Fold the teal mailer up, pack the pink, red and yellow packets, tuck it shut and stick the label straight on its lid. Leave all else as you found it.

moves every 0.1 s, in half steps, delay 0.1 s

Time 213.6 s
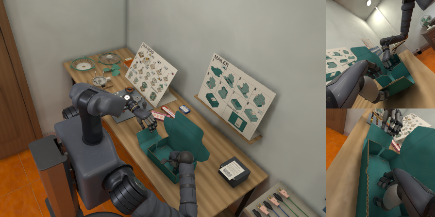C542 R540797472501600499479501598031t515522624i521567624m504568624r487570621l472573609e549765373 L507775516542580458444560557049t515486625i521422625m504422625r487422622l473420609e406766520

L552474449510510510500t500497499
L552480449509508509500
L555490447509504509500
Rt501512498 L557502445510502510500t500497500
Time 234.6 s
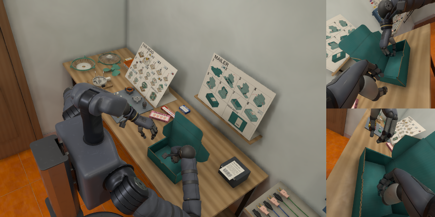C542 R541783472501600498479502598007t515539622i520561625m504560624r487560621l472562610e553761375 L504771499520598497403520515030t515476624i521430625m504431625r487432621l473431609e398739537

Rt500500502i501498501m500497501l500494500
R499500498t500505500i500495500m500494500r500495500l500494500 L499500498
Rt500505500i500494500m500494500r500495500l500495500
R500500500t500505500i500494500m500494500r500495500
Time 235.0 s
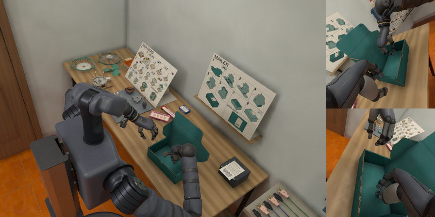C542 R540783471500600498479502598001t515540624i521556626m504554626r487554622l472554610e553761375 L504771499520598497403520515031t515476624i521430625m504431626r487430621l473428609e398739537

R505486494503500500500i500494500 L501502492500500507500
R513466484508500501500t501513495i499492497m500496498r500499500 L499502478503500518500
R518456477511498502500t503529486i499484492m500491495 L498500470504500524500
R520456476510498503500i499484492 L500500468506500525500
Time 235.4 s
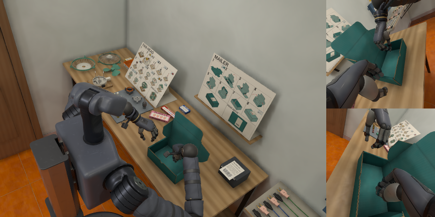C542 R543775468499600504478496597000t515547623i523552625m503549624r487551622l472553610e555759371 L503772494507600499401507516031t515476624i521430625m504430626r487430621l473428609e406743537

R530464467516498506500t503519492i498489495m501495498 L519504465505496521500
R546476448526496506500t501503499i496496499m501499500 L550508460502490513500
R559486434532496507500t500488505i497505502m501502502 L573508454500484507500
R561486430533496509500t500488504i500503501m500502501 L583510451501482502500
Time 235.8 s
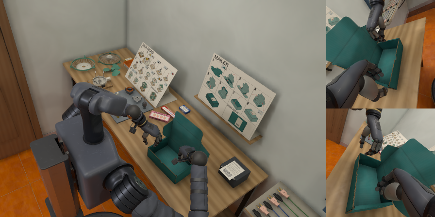C542 R552770459495598520476479595000t514557619i522549624m504548624r487551622l472553610e553757354 L512773487498600500400498509031t515476624i521430625m504430626r487430621l473428609e429752534

R570490439529496509500i500502501 L582524467502486499500
R582496450522496507500t499489503i501502502 L575546492
R589500457518496505500m500502501 L551560506
R589502460516494506500t498489503i501503501 L522564507
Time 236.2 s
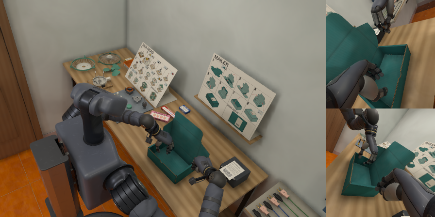C542 R571769447489591539475460588000t514555618i523550625m504546623r487551622l472553610e550755341 L528783483497600500400497502031t515476624i521430625m504430626r487430621l473428609e442759528

R561500469512496504500t498490502i501502500m499503502 L504562502
R524500486t497490502 L497562500
R503500498i502504501 L496554501
Ri502505502 L498544504
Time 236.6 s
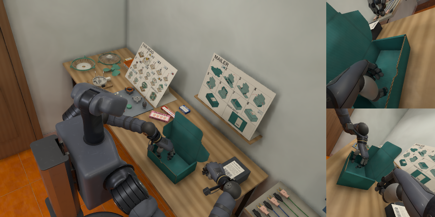C542 R576768444487590543474456586000t514554617i523547624m504546623r487551622l472553610e549755341 L528794483498600500400498503031t515476624i521430625m504430626r487430621l473428609e437763525

Rt496490502 L501536502
Ri502506502 L500536500
L497538500m500498500
Ri503506502 L496540501i500497501
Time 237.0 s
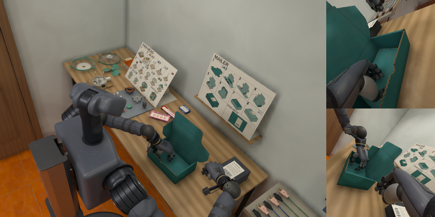C542 R576768444488590542474456586000t514553616i524547624m504545623r487551622l472553610e549755341 L529796483500600500400500503030t514477624i521432625m504431625r487430621l473428609e437764524

Rt495491503 Lm501497501
Li500498501m500499501
Lt501494500i500500501m500501500
Lt502489499i500503500m500502500
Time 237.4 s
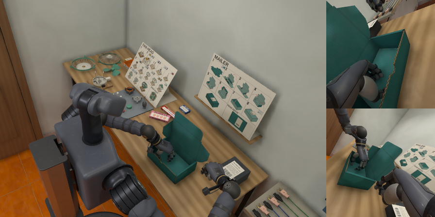C542 R576768444488590542474456586000t515551616i527553626m504545623r487551622l472553610e549755341 L529796483500600500400500503030t514477624i521433625m504432625r487430621l473428609e437764524

R505502504 Lt502488498m500503499
R507504507 Lt502489498m500502499
R510504508 Lt502491499i500502500m501500500
Ri499500500 Lt501493499i500501500m500499501
R505502504
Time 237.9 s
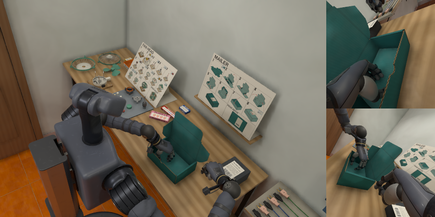C542 R577768444488590542474456586000t515551616i527553626m504546624r487551622l472553610e550755341 L529796483500600500400500503029t514477624i520433625m504433624r487430621l473428609e437764524

Lt501494499m500499500
Ri500499500 Lm500499500
R525504522504494502500 Lt502492499
R553508544508486504500 Lt502490499i500502500m499500500
R570510561511482505500 Lt502489499i501503500m500501500
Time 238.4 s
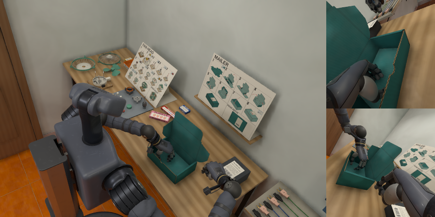C542 R579768447486589544472454584000t515551616i526553626m504546624r487551622l472553610e552756349 L529797483500600500400500503030t514477623i520433624m504432625r487430621l473428609e437764524

R570510565512482506500i499499499 Lt502488499
R539506563508484504500
R496504561503486500500 Lt501490499i500503500
R475502562500486500500 Lt501491499i500502500m500499500
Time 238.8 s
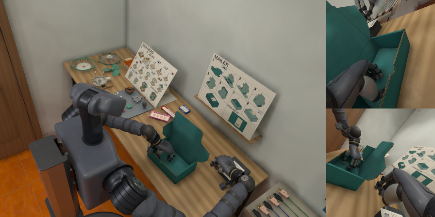C542 R589769460476585548463447576000t515551616i525552626m504546624r487551622l472553610e558755369 L529796483500600500400500503029t514477624i521433625m504433624r487430621l473428609e437764524

R469502561500488500500 Lt501493499i500501500
R470504526500498500500t494484504i499499501m499505503 Lt501495499
R469508477500510500500 Lm500499500
R472510454504522502500 Lt501494499
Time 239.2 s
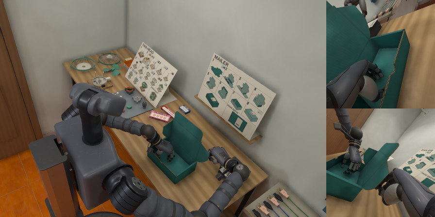C542 R581769468474585546459447574000t514547617i525553626m503547625r487551622l472553610e556758370 L529797483500600500400500503030t514477623i521432624m504432624r487430621l473428609e437764524

R471508462508530504500t495489502i499499500 Lt501489499i500503500m500501500
R468508479508534504500t500495501i499499500m501501500 Lt502485498i500505500
R466506487505536504500t502497502i498499500 Lt502484498m500502500
R467506491505536504500t504506499i498494498m501497498e461512430 Lt502485498
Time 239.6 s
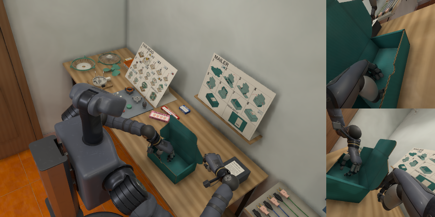C542 R575770461485582555477443579003t509533620i523551626m503551626r487551622l472553610e546764352 L529796483500600500400500503029t514477624i521433624m504433624r487430621l473428609e437764524

R466506497507534503500t505522492i498486494m501493495 Lt502488498i500504499
R466506504507534503500t507535483i497479489m501489493 Lt502491499i500502500m500499501
R468504510506534501500i496485492 Lt501493499i500501500m500498500
R470504516507534500500t504517492i498494497m501493497 Lt501495499m500497500
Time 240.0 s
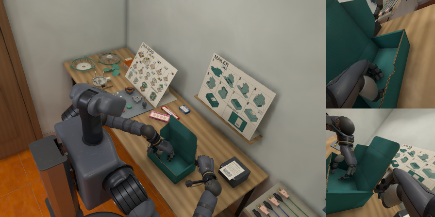C542 R567771460500579561499439579000t512546618i521540622m502549624r487551622l472553610e539766341 L529796483499600500400499503028t514476624i520433625m504434625r487430621l473428609e437764524

R472502522507534500500t503508496i501497499m502495498 Lt501496500i500500501
R475500527507536500500t503501499i503500500m503496498
R480500531509536499500t502493502i504505502m502498499 Lt502492499i501501500m500501500
R484502533510536498500t500489503i502509503m501499499 Lt502488499i501502500
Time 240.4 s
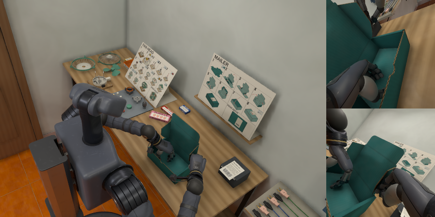C542 R562770464516575564518434573000t512545618i522540622m503550625r487551622l472553610e522779348 L529796483500600500400500503030t514478624i520434625m504431625r487430621l473428609e437764524

R489504532512534496500m500499500 Lt502489499
R499506516506514498500
R512508496496488501500t501493502 Lt501492499i500502500
R523506481488472504500t501498500i502506502 Lt501495499i500501500m500499500
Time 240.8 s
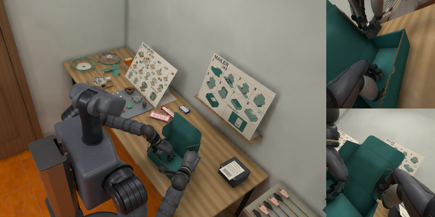C542 R559769468527571565527430566000t510536620i522543623m504549625r487551622l472553610e514784353 L529796483500600500400500503029t515476624i521432625m504432624r487430621l473428609e437764524

R526506477486468505500t503516494i500497499m501495497 Lt501496500
R525506480489466505500t505531486i499489494m501491495 Lt501496500
R526506482492466503500t506533483i498487492m501491494 Lt501493499
R530506477494472502500t504521490i500491495m501493496e573418458 Lt501491499i500502500m500501500
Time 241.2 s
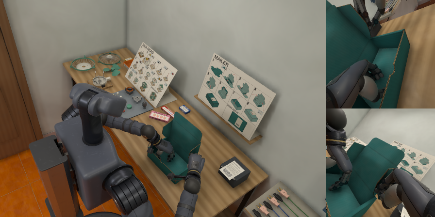C542 R563770462510577563511436576000t510543618i519543623m503548625r487551622l472553610e537766339 L529796483499600500400499503030t514477624i521433624m504432624r487430621l473428609e437764524

R528506470494478502500t505511495i504496498m502495497e540444470 Lt501490499
R515504462494496502500t504503499i505501501m502497499e508462460 Lt502489499i500503500
R499504454497518502500t503495501i505505502m501499499e478474444
R489504446497530502500t501490503i501508503m501500500e451496441 Lt502491499i500502500
